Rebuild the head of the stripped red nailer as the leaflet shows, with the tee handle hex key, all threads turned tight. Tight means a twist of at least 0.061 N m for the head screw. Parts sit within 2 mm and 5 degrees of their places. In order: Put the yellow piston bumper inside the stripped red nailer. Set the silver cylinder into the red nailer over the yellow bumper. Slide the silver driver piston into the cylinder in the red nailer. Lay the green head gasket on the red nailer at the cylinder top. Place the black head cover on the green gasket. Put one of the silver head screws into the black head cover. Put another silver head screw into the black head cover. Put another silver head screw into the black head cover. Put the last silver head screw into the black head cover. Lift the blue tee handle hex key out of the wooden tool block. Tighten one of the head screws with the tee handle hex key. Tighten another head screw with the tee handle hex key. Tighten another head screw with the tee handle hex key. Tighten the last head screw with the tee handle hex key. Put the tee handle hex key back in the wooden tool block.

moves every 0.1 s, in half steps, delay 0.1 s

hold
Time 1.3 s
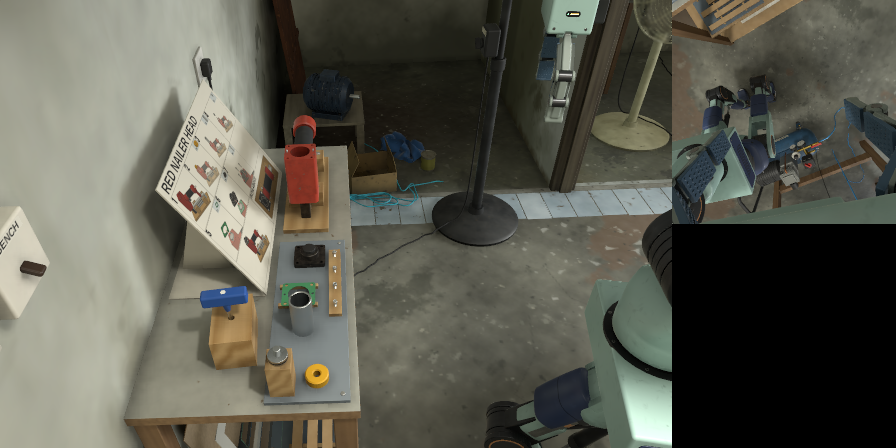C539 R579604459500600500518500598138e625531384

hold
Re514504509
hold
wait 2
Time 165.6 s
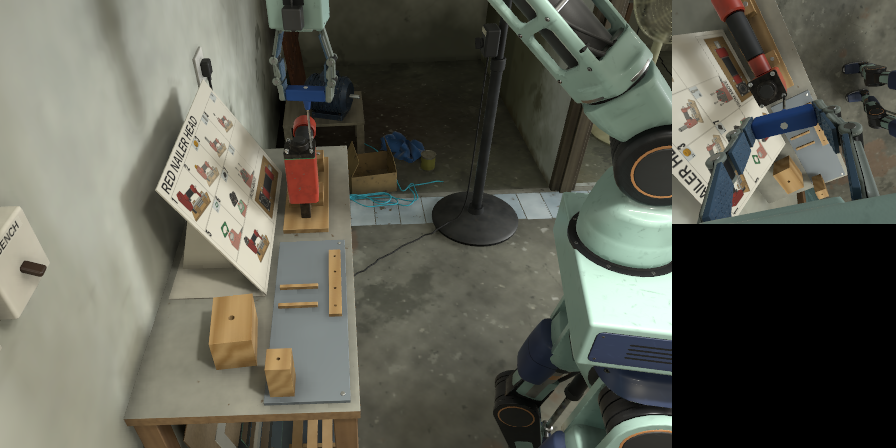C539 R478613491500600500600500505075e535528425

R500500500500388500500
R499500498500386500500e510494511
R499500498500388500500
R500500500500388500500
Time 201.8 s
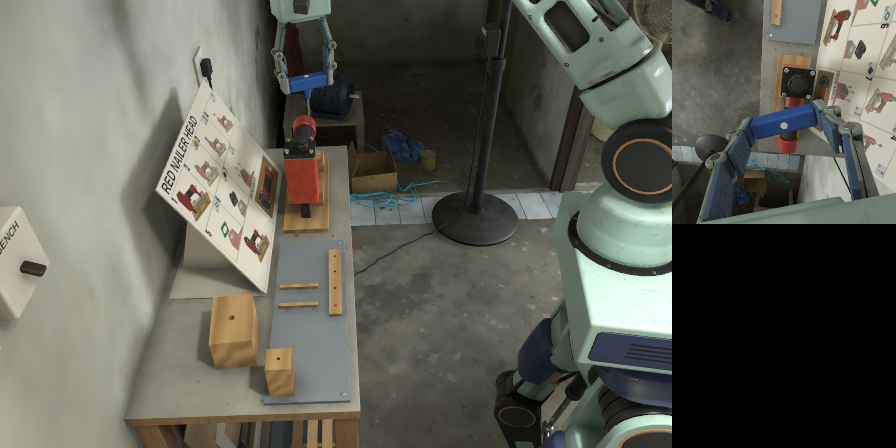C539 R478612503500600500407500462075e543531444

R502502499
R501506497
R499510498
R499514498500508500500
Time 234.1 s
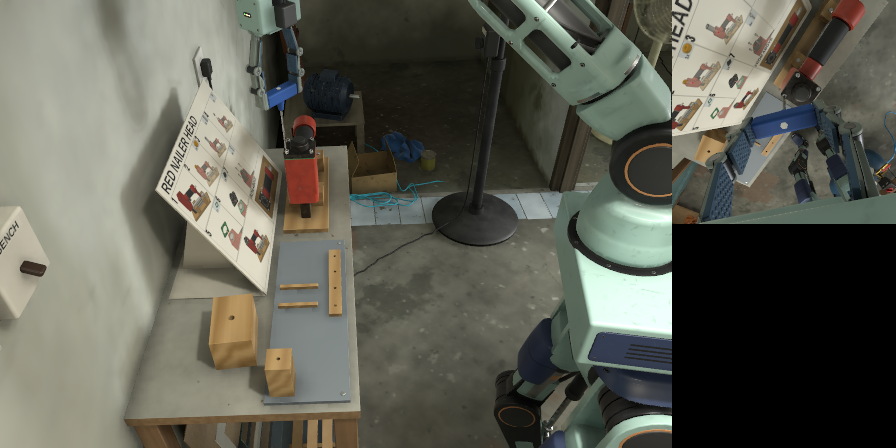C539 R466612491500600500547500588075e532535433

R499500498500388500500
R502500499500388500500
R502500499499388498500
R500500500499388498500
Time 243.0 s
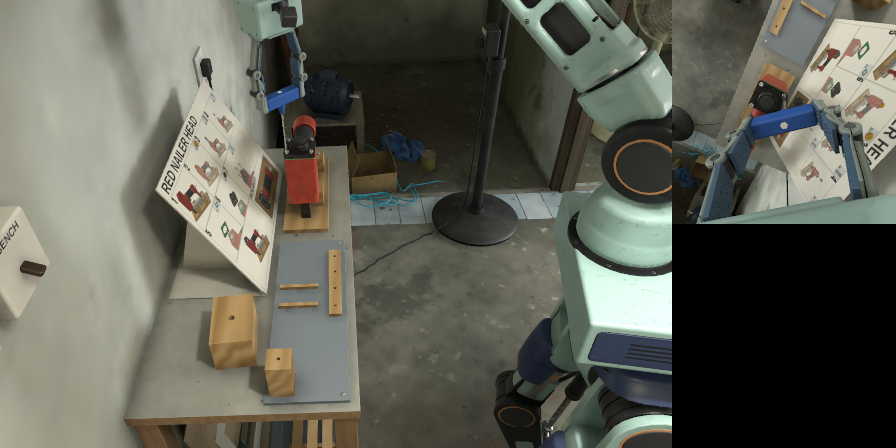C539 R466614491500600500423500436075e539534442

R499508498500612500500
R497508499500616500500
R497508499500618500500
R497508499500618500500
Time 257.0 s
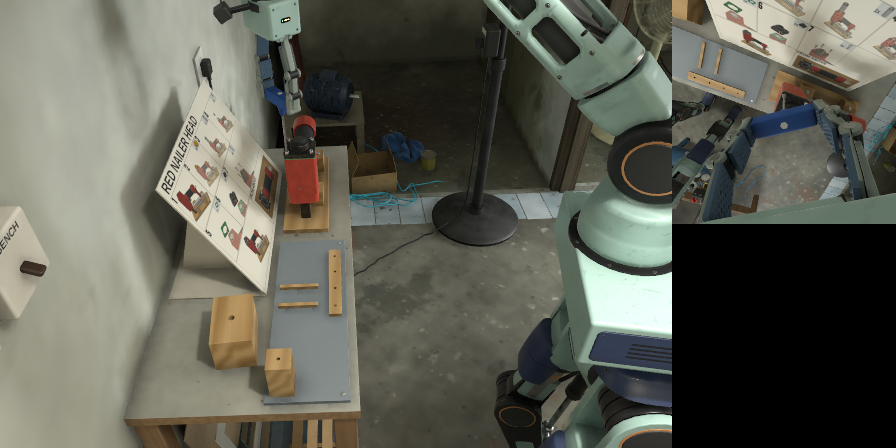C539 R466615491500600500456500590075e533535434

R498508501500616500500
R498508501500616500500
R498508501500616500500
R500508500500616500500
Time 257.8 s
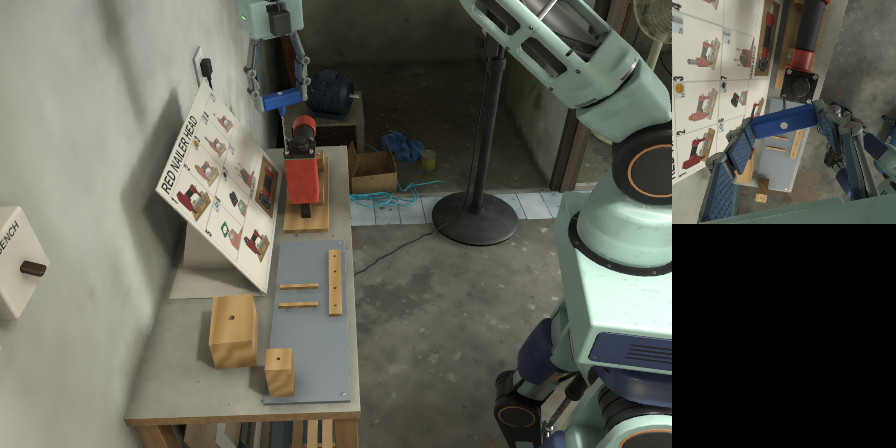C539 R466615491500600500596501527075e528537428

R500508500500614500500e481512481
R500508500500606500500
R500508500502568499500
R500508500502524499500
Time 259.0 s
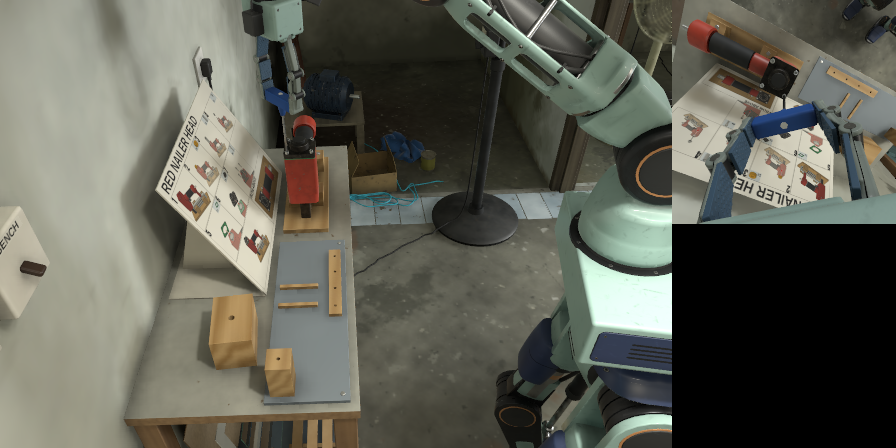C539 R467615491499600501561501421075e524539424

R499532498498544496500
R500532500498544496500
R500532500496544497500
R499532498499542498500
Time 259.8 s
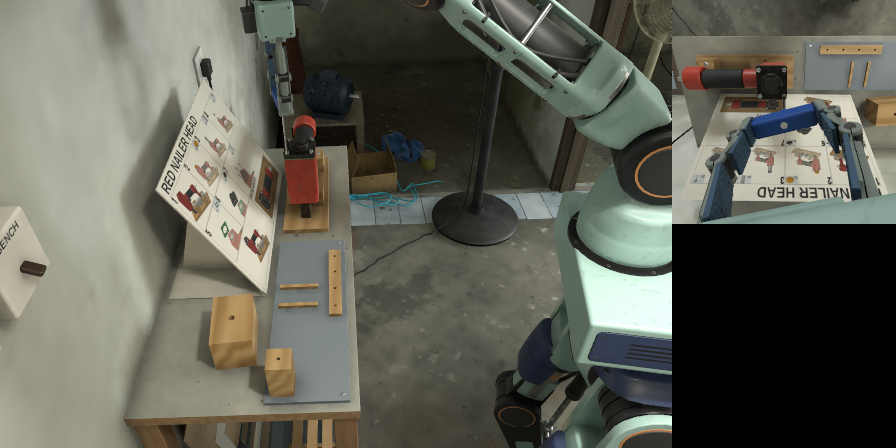C539 R467615491499600500529500404075e523540423

hold
R496502502
R496490502
R496474497501498502500
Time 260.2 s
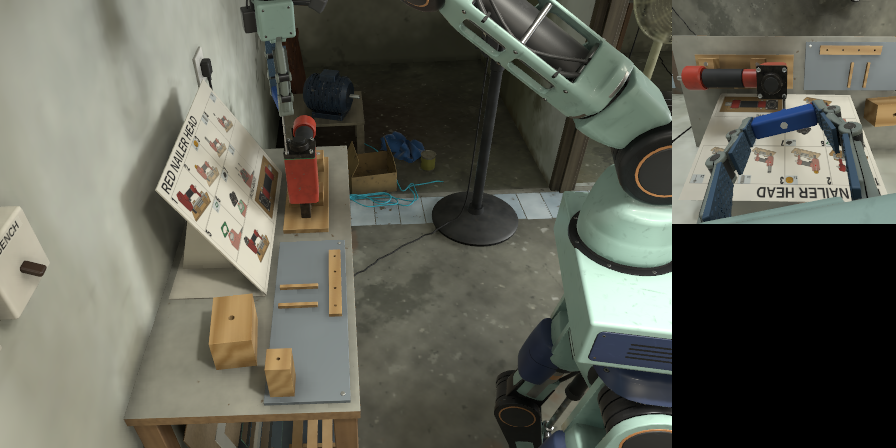C539 R467615491500600500529500404075e523541423

R493454479501484502500
R490450455501466502500
R486472444500446500500
R486490442499428498500
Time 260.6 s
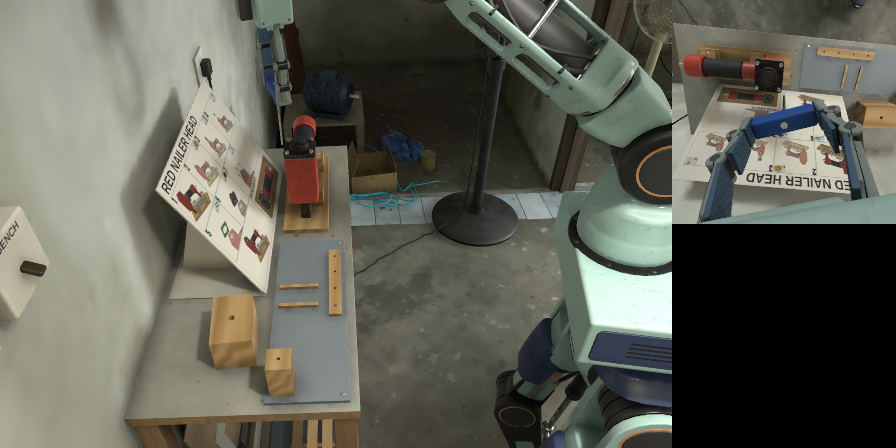C539 R465606484498600501546502411075e526535418

R486498447499422498500
R486498447499420498500
R487500446499420498500
R487500448498420501500
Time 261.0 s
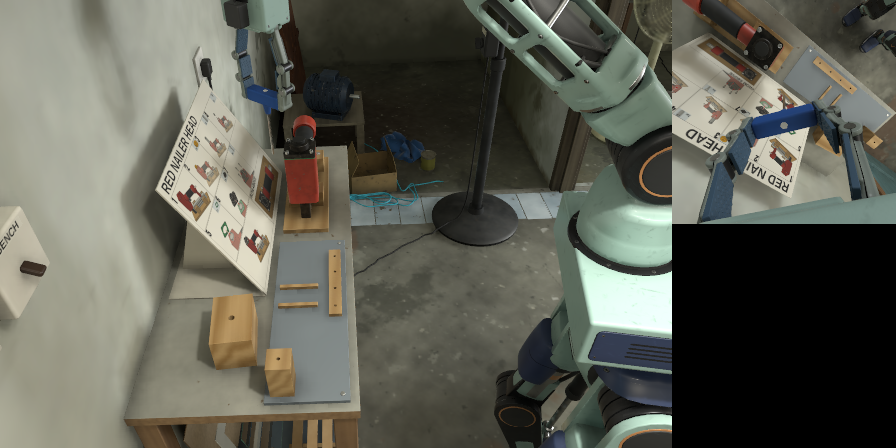C539 R462606472499600500588501453075e529531414

R487500450498420501500e509486482
R487500448500420500500
R486500447499420498500
R487500448499418498500
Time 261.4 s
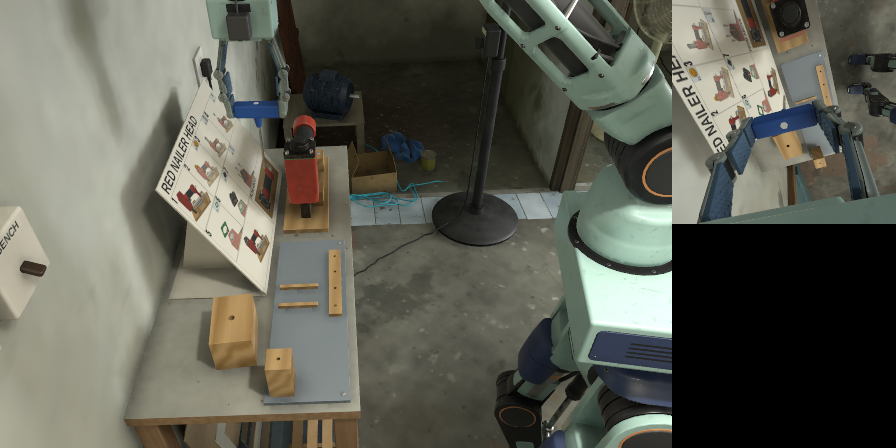C539 R459606461499600499599501513075e531528410

R487502450500420500500
R487504448498420501500
R487504448498420501500
R487508450500420500500
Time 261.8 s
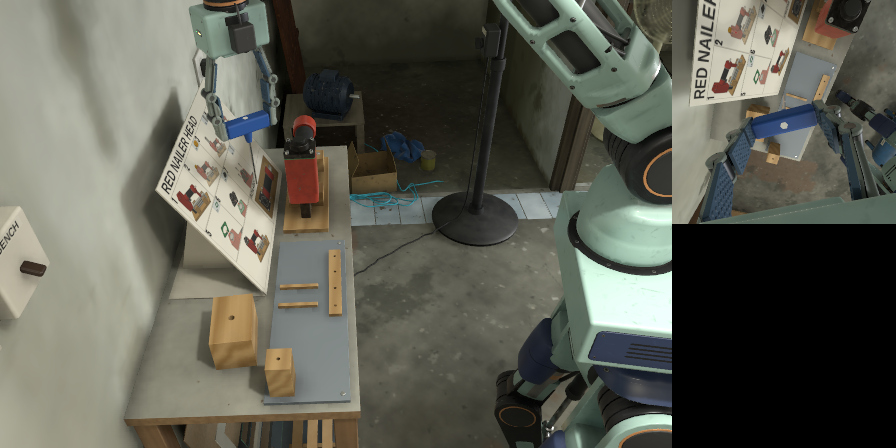C539 R456606449500600499574501568075e533525408

R487512448500420500500
R487514450500420500500
R487516453500420500500
R487518453500420500500
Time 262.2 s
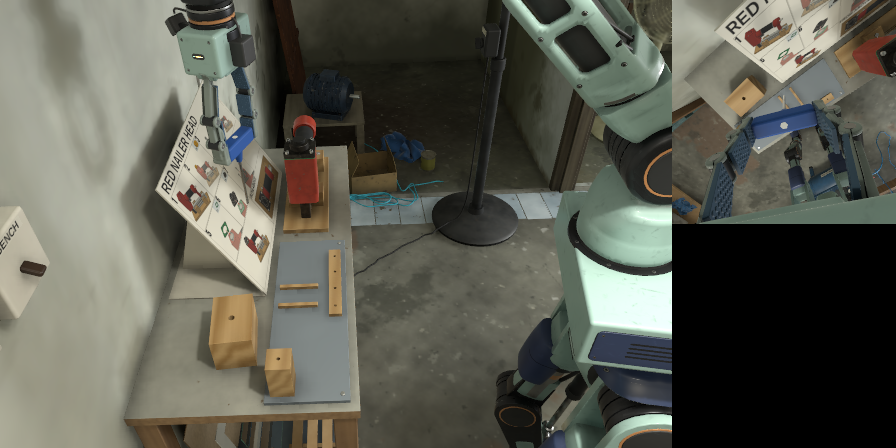C539 R453609439501600499521501598075e533524407

R488522452498418501500
R489524454498420501500
R488526456500420500500e495504491
R488528456500422500500e493506490
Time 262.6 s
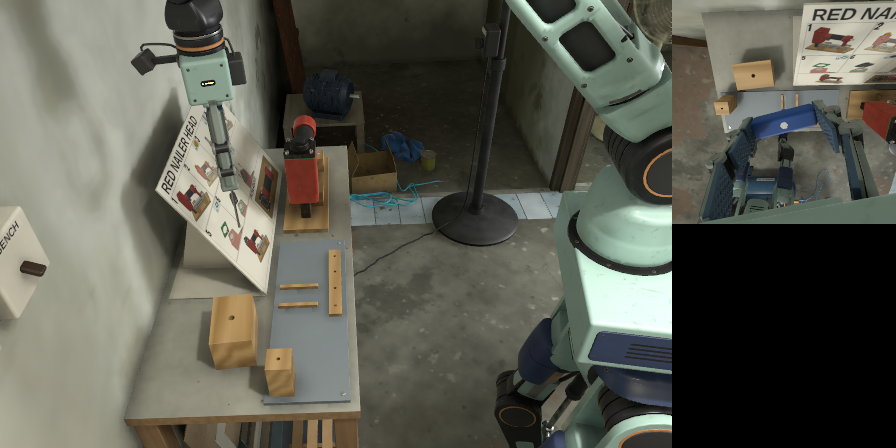C539 R451614428501600499460501591075e533525405

R488528456500420500500
R489528458501420502500
R490530460501420502500
R490536460500420500500
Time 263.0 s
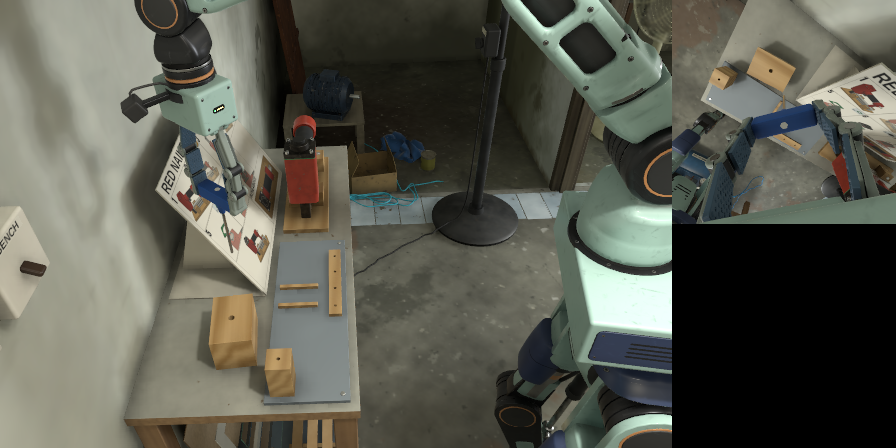C539 R448621419500600500414500552075e531526405

R490546464500420500500
R490556469498426501500
R493566474498448501500
R494574480500472500500
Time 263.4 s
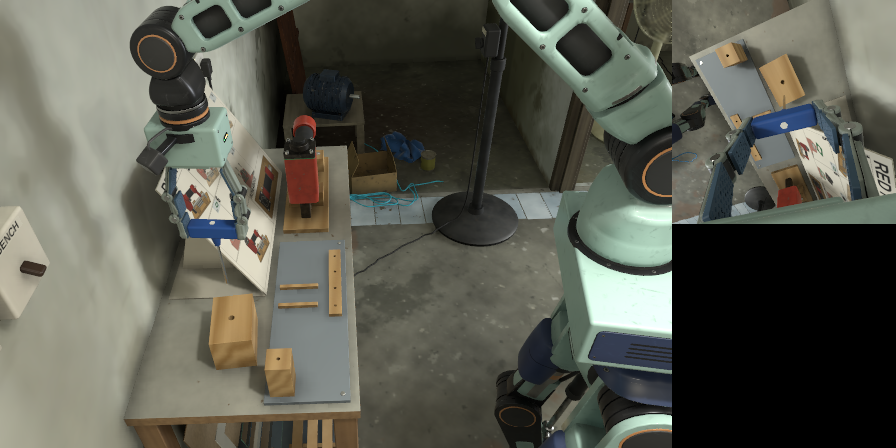C539 R446631411500600500400500497075e527530406

R497560490501488502500
R501538497
R502516499
R500506500
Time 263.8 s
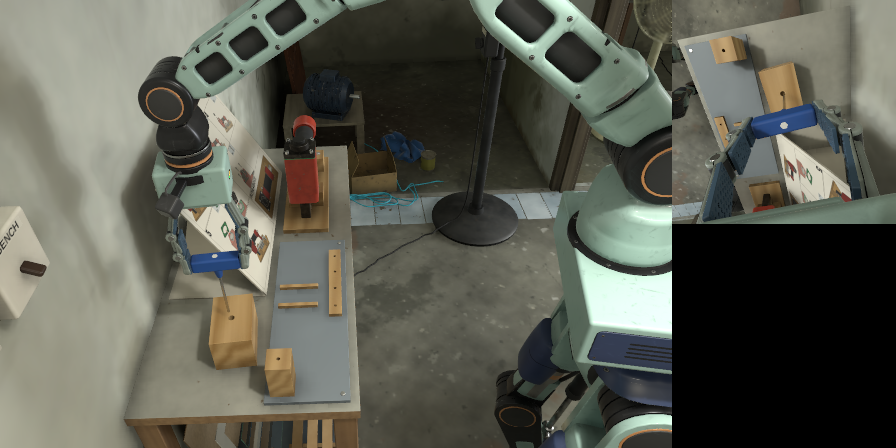C539 R446643409499600501401500488075e525533406

hold
hold
R501506502499500498500
R503514501
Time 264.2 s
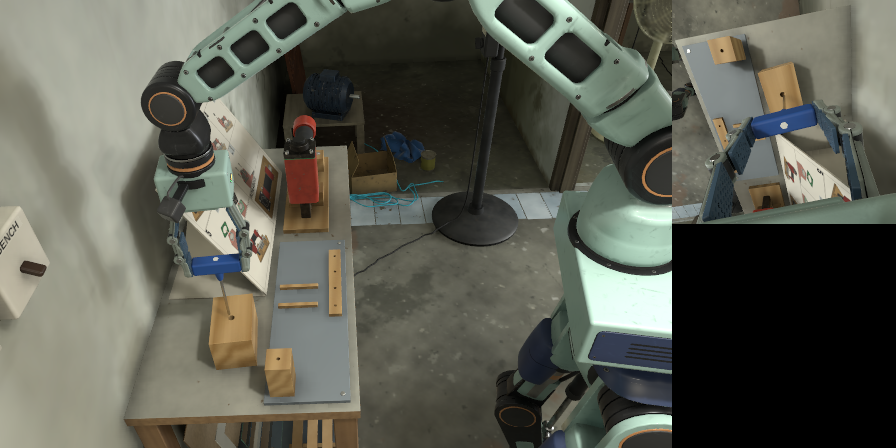C539 R446644409500600500401500488075e524534406

R503518501
R501516502
R500520500498500501500
R500526500
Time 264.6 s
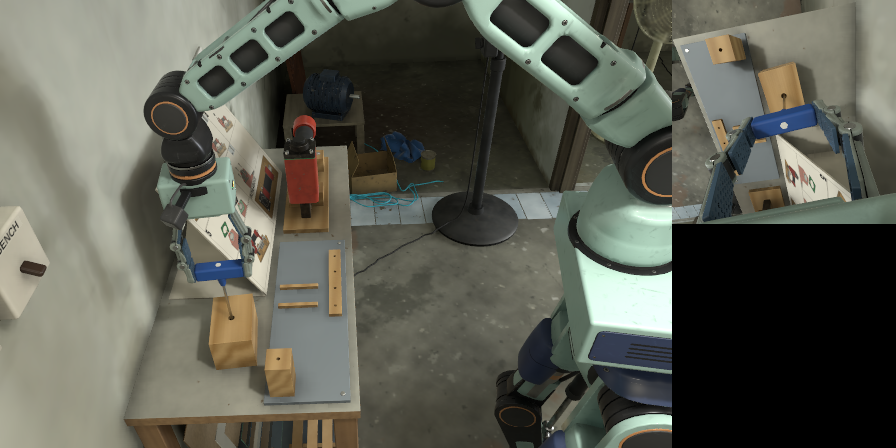C539 R446648409500600500401500488075e523536407

R500540500
R500552500
R500550500
R500536500
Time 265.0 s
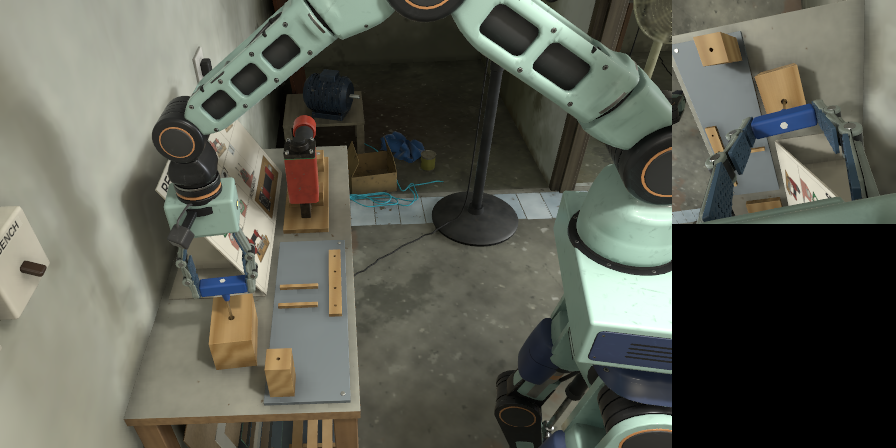C539 R446658409500600499401500488075e520540407

R500518500
hold
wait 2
R500502500
R500506500
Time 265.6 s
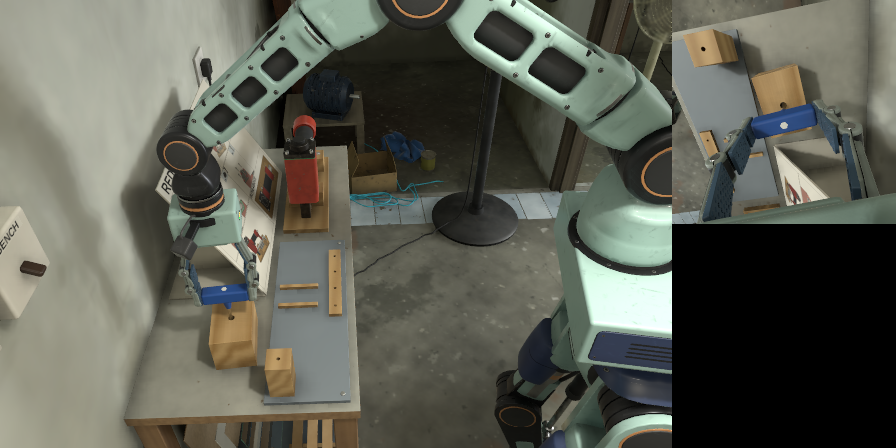C539 R446661409500600499401500488075e519541408

R500510500
R500512500
R500500500
hold
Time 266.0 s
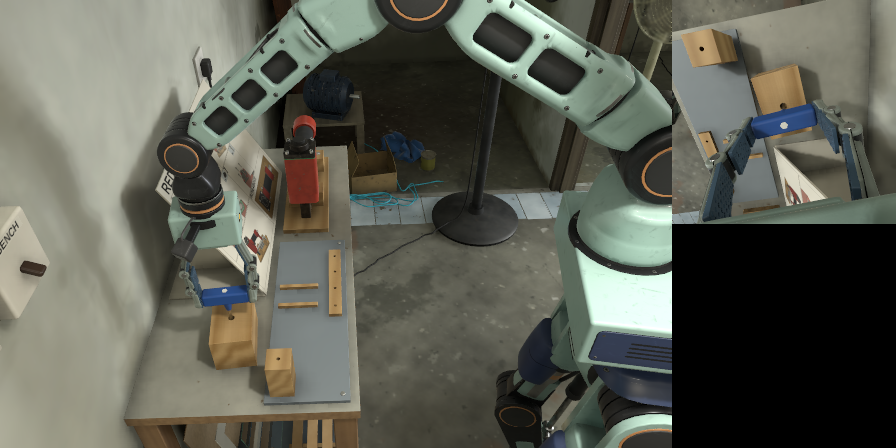C539 R446662409500600499401500488075e519542408

hold
hold
hold
hold
R500500500500500500517
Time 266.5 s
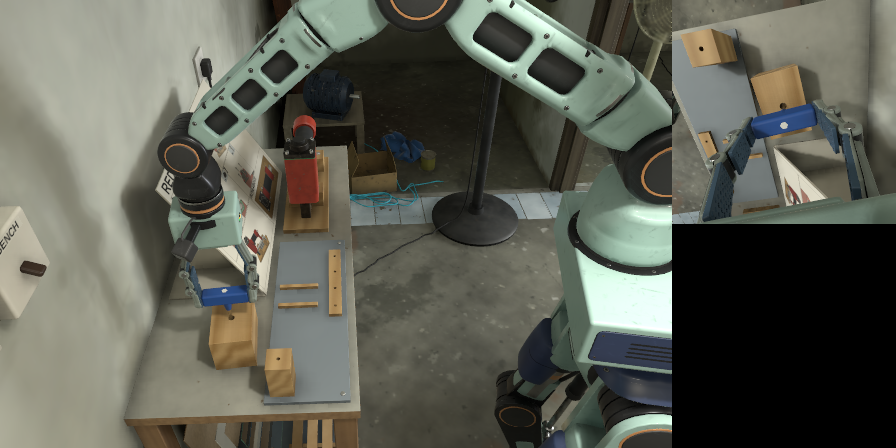C539 R446662409500600499401500488075e519542408

hold
hold
hold
R502498499
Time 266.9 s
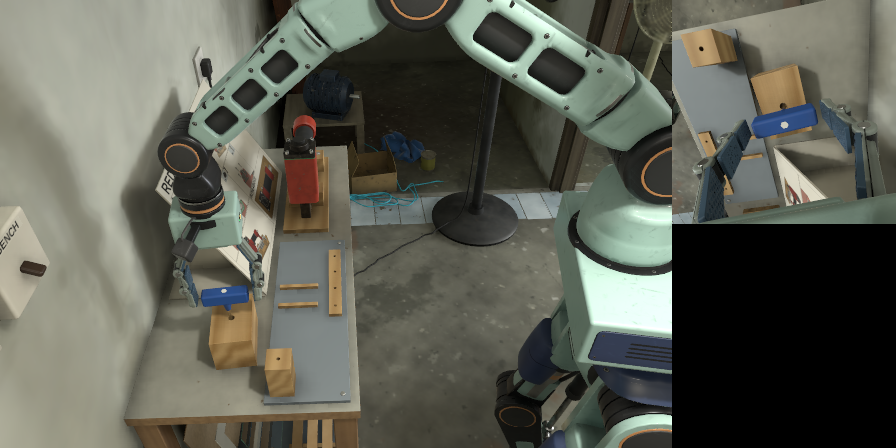C539 R446662409500600499401500488092e519542408

R502486499
R500470500
R500444500
R500420500
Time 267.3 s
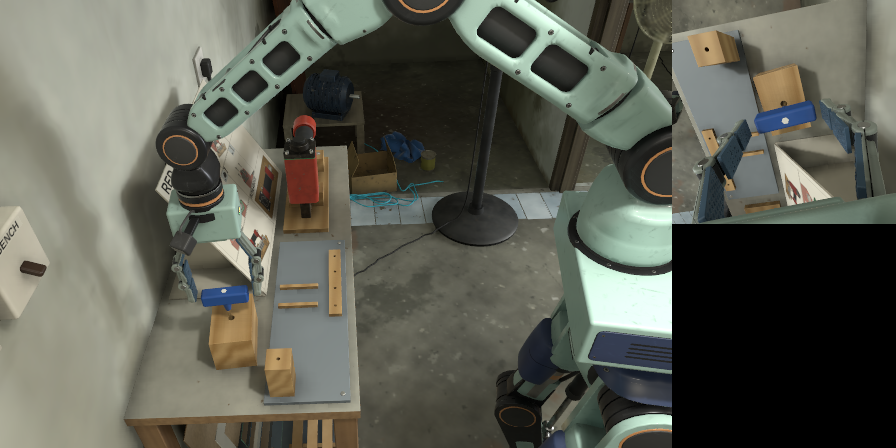C539 R446655409500600499401499488092e521538408

R504404500
R512398498
R529402496
R550408496501500497540
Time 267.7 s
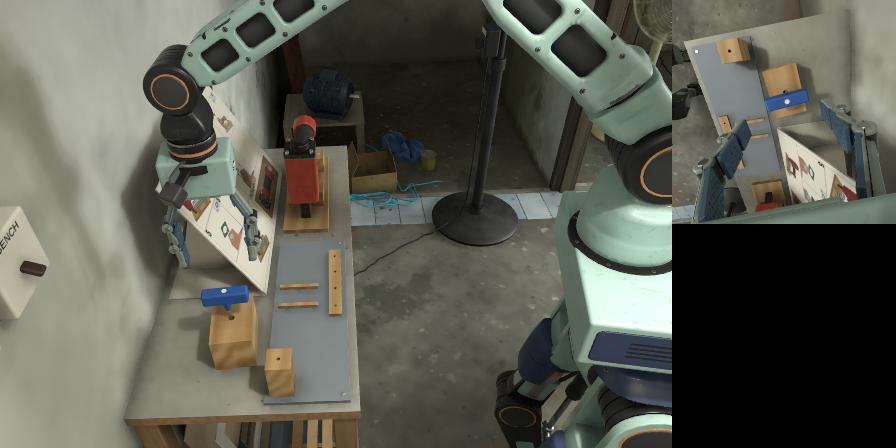C539 R449633409499600499401499488092e530527407

R561420495501500497540
R559436496499500498540
R548454497499500498536
R531470499
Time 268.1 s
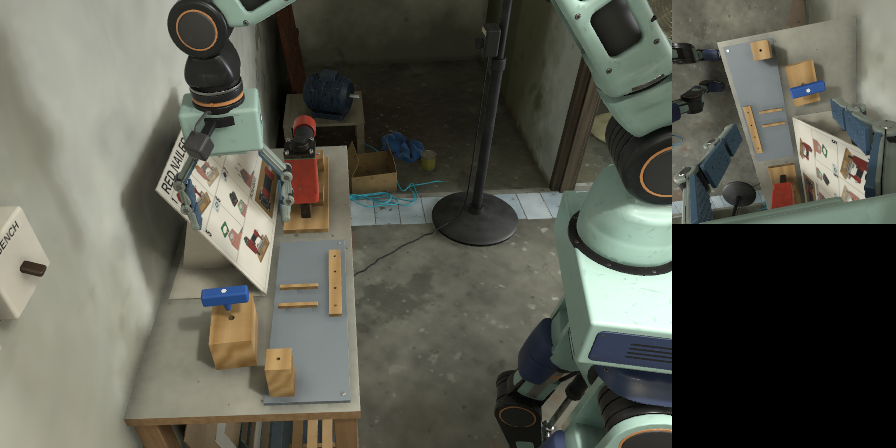C539 R462618408499600500401499488128e544516406

R515486499
hold
R500500500
hold
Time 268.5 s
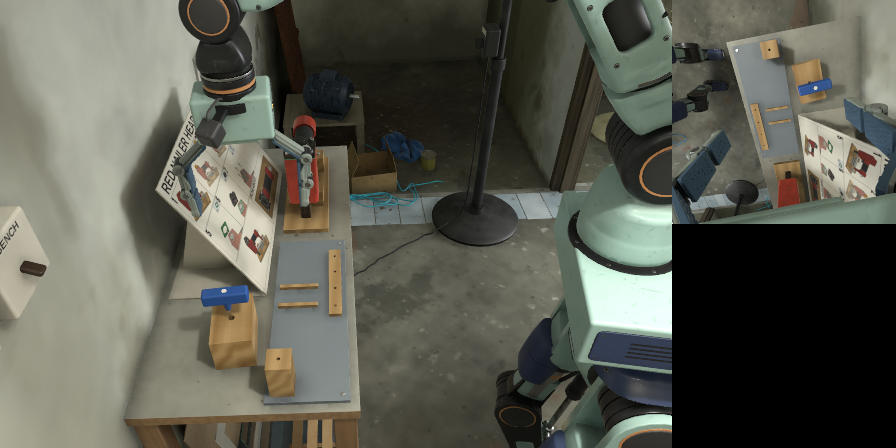C539 R464617408500600499401500488138e546515406

hold
hold
hold
hold
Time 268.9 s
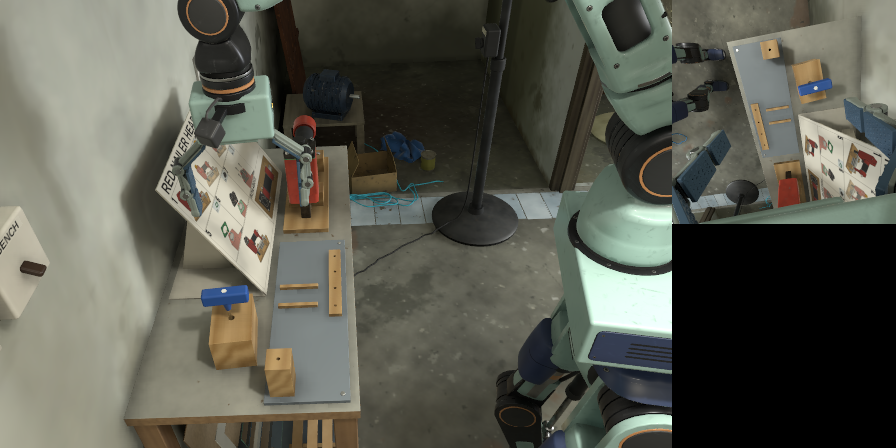C539 R464617408500600499401500488138e546515406

hold
hold
hold
hold
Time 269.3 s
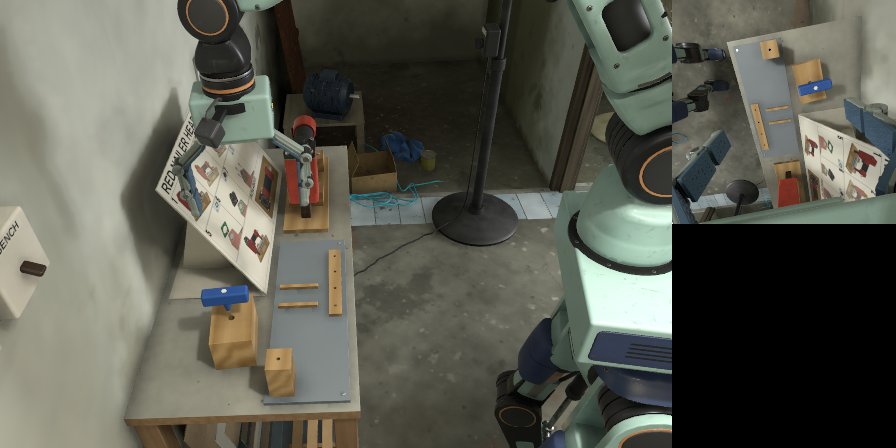C539 R464617408500600499401500488138e546515406

done
